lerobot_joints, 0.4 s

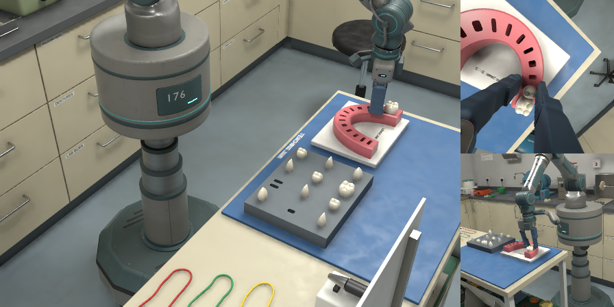R joints -30 49 82 8 50 -16, 574 341 950, -7 9 -99, -64 76 11, 30. Torso joints 255. Base. Camera 1408 -689 1767, -65 45 -61, 57 82 0
{"j1.pos": -29.6, "j2.pos": 49.3, "j3.pos": 81.7, "j4.pos": 8.3, "j5.pos": 50.0, "j6.pos": -16.1, "grip.pos": 33, "t1.pos": 254.6, "forward.pos": 0.0, "left.pos": 0.0, "turn_left.pos": 0.0}

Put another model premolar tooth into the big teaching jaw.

{"j1.pos": -29.4, "j2.pos": 46.5, "j3.pos": 81.4, "j4.pos": 7.9, "j5.pos": 53.5, "j6.pos": -16.6, "grip.pos": 33, "t1.pos": 254.6, "forward.pos": 0.0, "left.pos": 0.0, "turn_left.pos": 0.0}
